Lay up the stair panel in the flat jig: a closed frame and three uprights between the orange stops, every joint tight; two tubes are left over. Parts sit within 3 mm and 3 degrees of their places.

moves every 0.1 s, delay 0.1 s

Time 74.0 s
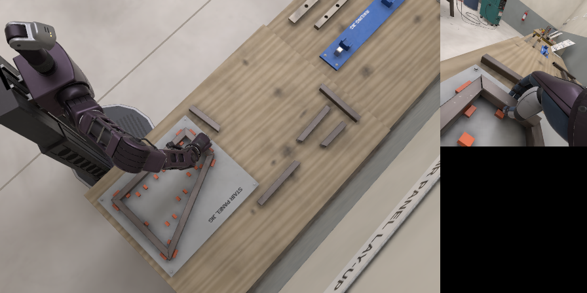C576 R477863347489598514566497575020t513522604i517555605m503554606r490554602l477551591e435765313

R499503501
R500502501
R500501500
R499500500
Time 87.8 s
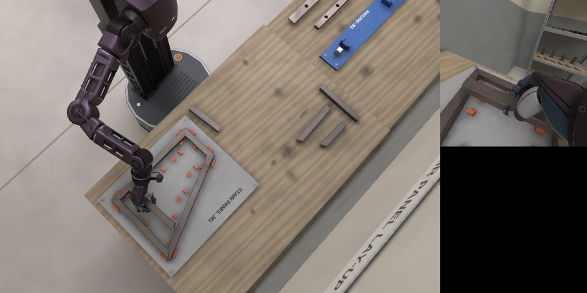C576 R435854285536586465434497425020t512522605i517554606m503555605r490554602l477554592e381815362

R502507501499502500500
R500502502
hold
hold
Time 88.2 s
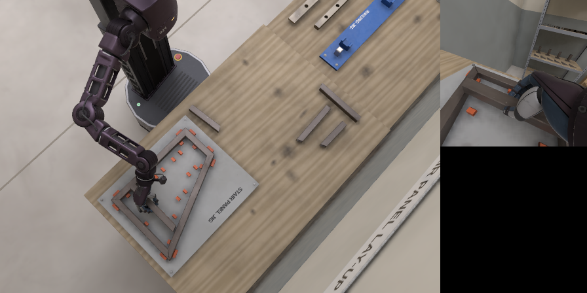C576 R436857284535586463432497427020t512522605i517554605m503555605r490554602l477554592e384819362

hold
R500499501
R499501501499499500500
R499503501
R499503502499499500500t500521494m501496499l499498499
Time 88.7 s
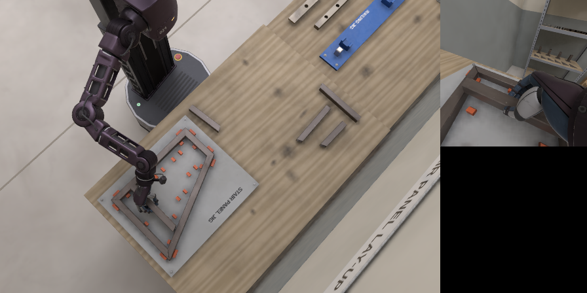C576 R435858284535586463432496426020t512522605i517554605m503555605r490554602l477554592e383819362

R500503502
R500502502
R501502502
R502502504
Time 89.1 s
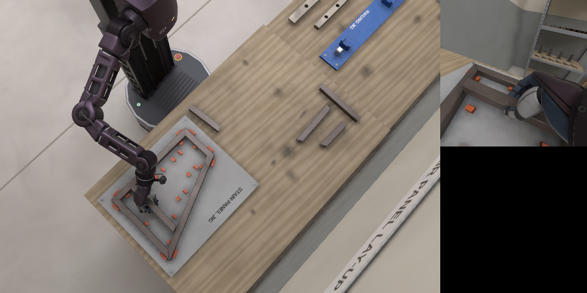C576 R435860284536586463433496426020t512522605i517554605m503555605r490554602l476553591e383819362

R502502505
R502501506t501522493i501489497l501499500
R502500506
R502501505
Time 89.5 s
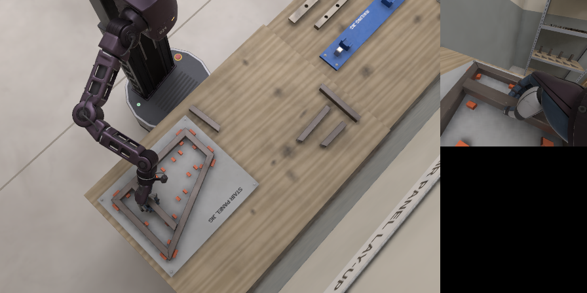C576 R436862286536586463433496426020t512522605i518555606m503555606r490554602l476553591e383820362

R501502503
R501503502
R500503502
R500504502
